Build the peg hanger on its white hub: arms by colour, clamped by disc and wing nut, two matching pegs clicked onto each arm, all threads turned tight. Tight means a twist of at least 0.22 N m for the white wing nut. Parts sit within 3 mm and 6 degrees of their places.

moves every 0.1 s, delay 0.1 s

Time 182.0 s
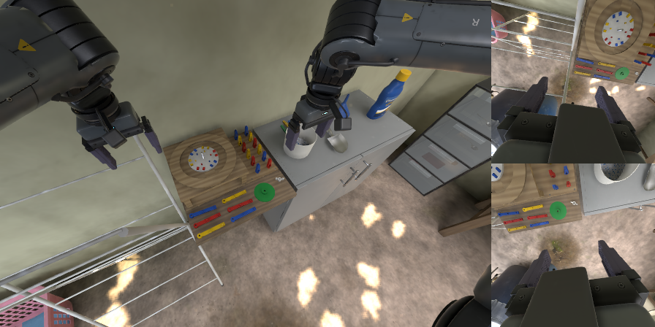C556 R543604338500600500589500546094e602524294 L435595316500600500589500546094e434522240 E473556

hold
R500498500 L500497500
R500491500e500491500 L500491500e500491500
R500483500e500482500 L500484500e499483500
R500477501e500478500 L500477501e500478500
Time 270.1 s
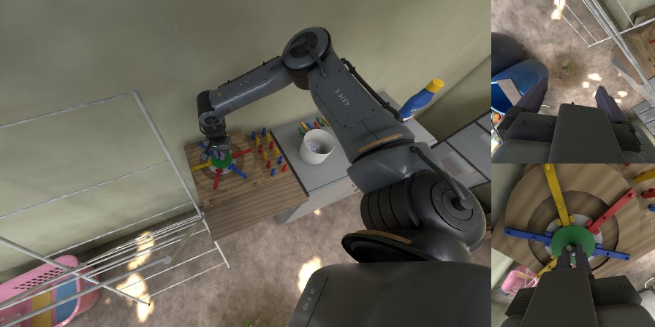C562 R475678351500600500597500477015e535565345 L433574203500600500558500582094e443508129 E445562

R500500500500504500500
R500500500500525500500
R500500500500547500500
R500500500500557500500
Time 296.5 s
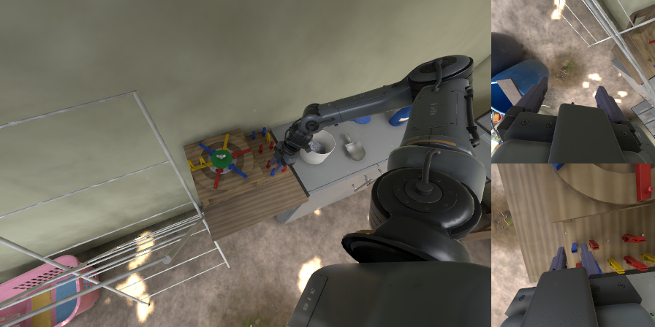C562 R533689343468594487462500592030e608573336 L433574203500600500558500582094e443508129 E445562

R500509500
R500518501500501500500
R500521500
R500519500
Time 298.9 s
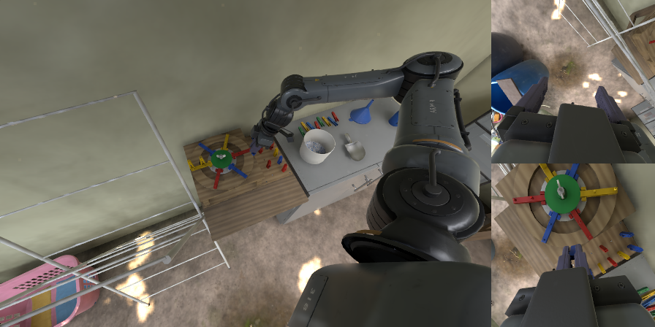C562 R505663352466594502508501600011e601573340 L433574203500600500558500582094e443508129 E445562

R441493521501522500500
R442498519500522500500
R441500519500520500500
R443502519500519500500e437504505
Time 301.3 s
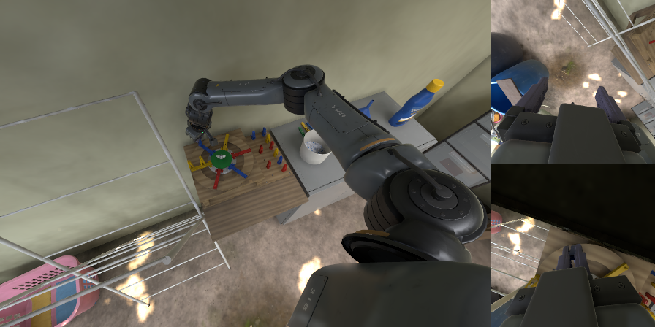C562 R448673371473594521561500579011e537584344 L433574204500600500558500582094e443508129 E445562

R501498499
R501497499
R501497500
hold
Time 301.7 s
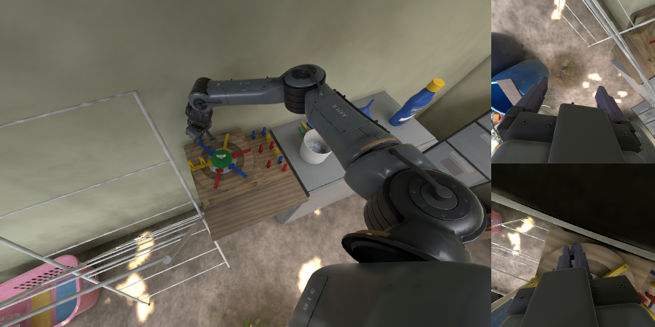C562 R449672371473594521561500579011e537584345 L433574203500600500558500582094e443508129 E445562

hold
R500500500
R500502500499500500519
hold
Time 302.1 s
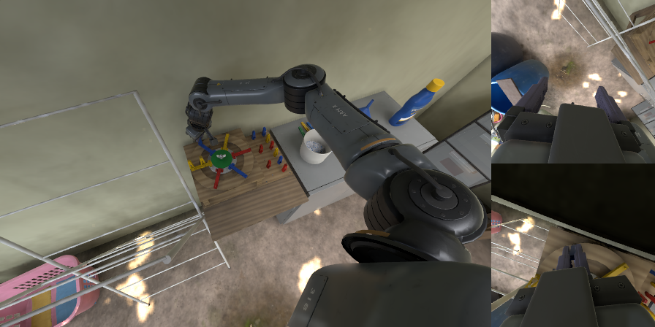C562 R449672371473594521561500579011e537584345 L433574203500600500558500582094e443508129 E445562

hold
hold
hold
hold
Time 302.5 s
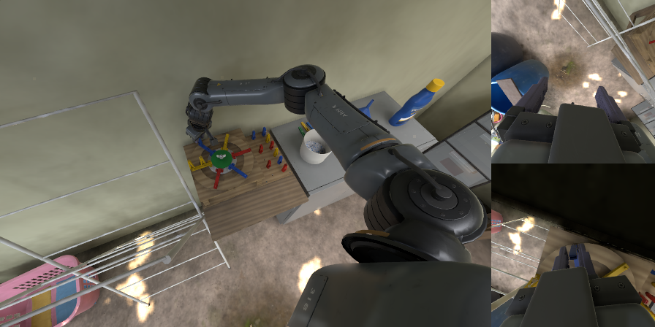C562 R449672371472594520561500579029e537584345 L433574203500600500558500582094e443508129 E445562

R500498500
R501491499e501491502
R503481498e503488503
R510470495e515485506
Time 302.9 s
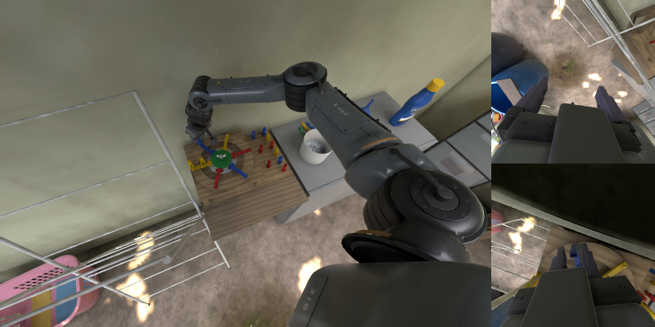C562 R449669370472594521561500580030e538583345 L433574203500600500558500582094e443508129 E445562

R520466490500499500500
R537473487500497499500
R550483485500495499500
R558496484500490500500
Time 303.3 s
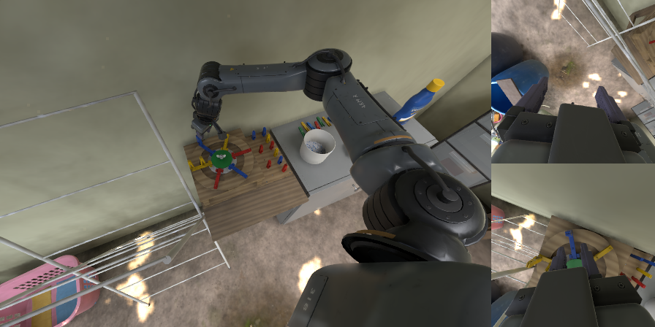C562 R461657366472594520558500581030e549577348 L433574203500600500558500582094e443508129 E445562

R560504486500485500500
R560510488500481500500
R559513489499478500500
R558516490499476499500
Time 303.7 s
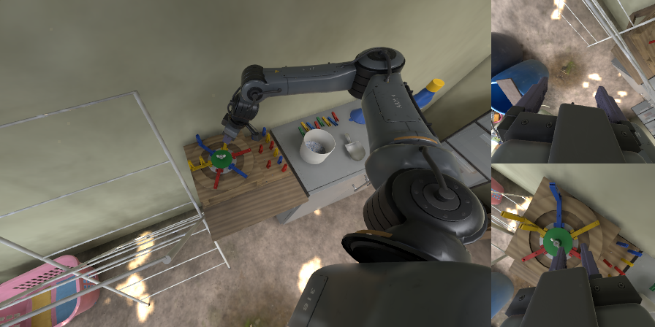C562 R487659360468594513537500593030e577576348 L433574203500600500558500582094e443508129 E445562

R557517492500476500500
R556520494500475500500
R557522495500475500500
R556524497500476500500
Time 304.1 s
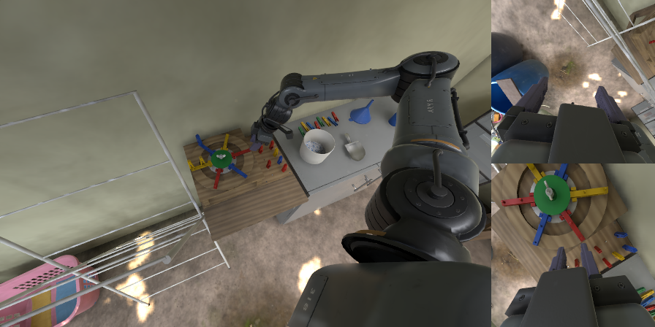C562 R512667357466594500501500600030e600573340 L433574203500600500558500582094e443508129 E445562

R555526499500478500500
R550528502500481500500
R544530505500485500500
R531529507500489500500
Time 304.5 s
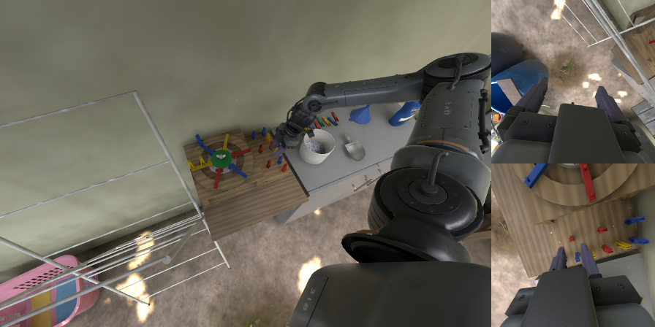C562 R535679357467594490470500596030e611570334 L433574203500600500558500582094e443508129 E445562

R518526507500493500500
R507519505
R502511503
R501505501
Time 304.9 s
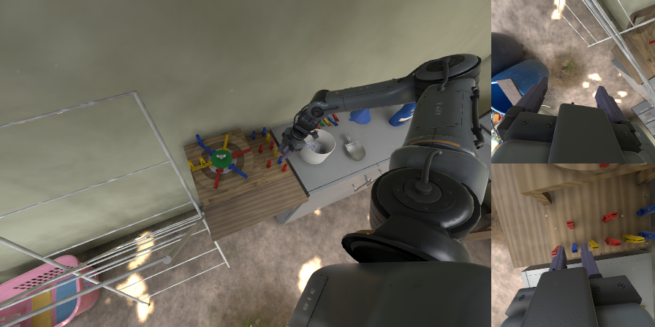C562 R542688359468594487462500593030e609572335 L433574203500600500558500582094e443508129 E445562

R500502500
hold
hold
R500508500
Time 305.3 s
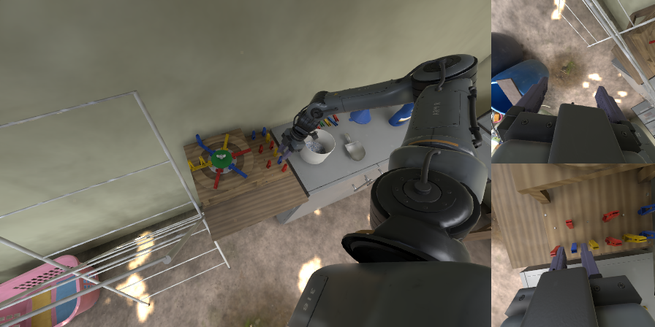C562 R542689359468594487462500593030e608572335 L433574203500600500558500582094e443508129 E445562

R500517500
R499521500
R500520500
R500514500
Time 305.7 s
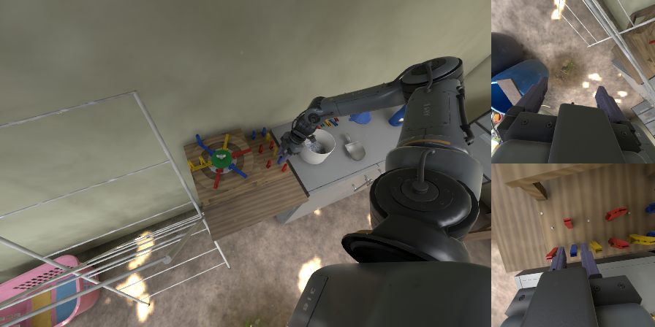C562 R542697359468594487462500593030e605575337 L433574203500600500558500582094e443508129 E445562

R500507500500500500470
R500503500
hold
R500500500
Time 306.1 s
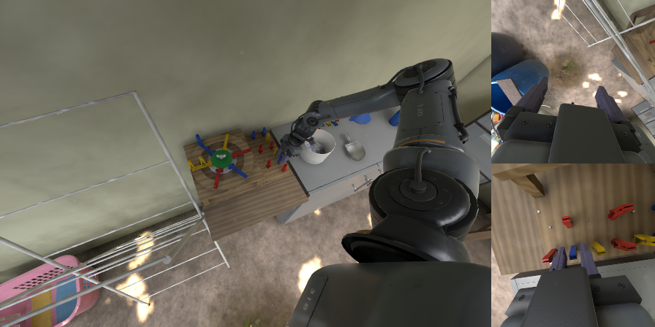C562 R542700359468594487462500593021e603577338 L433574203500600500558500582094e443508129 E445562

hold
hold
R500499500
R500494500
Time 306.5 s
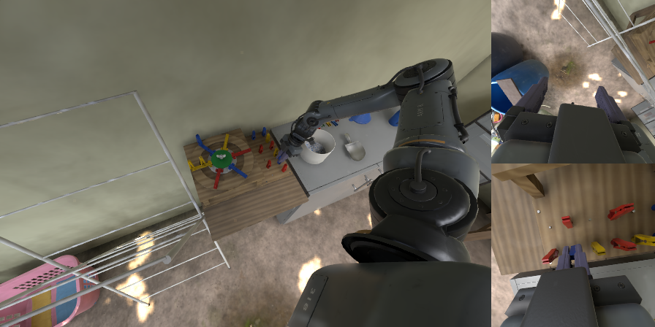C562 R542700359468594487462500593011e603577338 L433574203500600500558500582094e443508129 E445562

R500486500500501500500
R500475499500502500500
R497466497500504500500
R486457493500510500500
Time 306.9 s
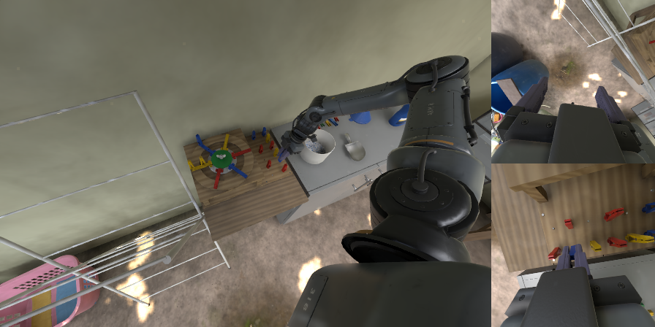C562 R542691359468594488464500593011e607574336 L433574203500600500558500582094e443508129 E445562

R473452491500515500500e515492490
R458459492500519500500
R446469494499522500500
R439478498499523500500
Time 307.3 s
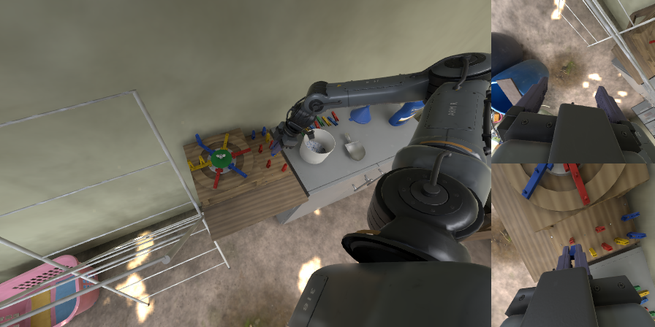C562 R528672356466594496488500599011e612569333 L433574203500600500558500582094e443508129 E445562

R438484501500524500500e460511524
R437489504500525500500e451510525
R437491507500526500500e444507524
R437494508500524500500
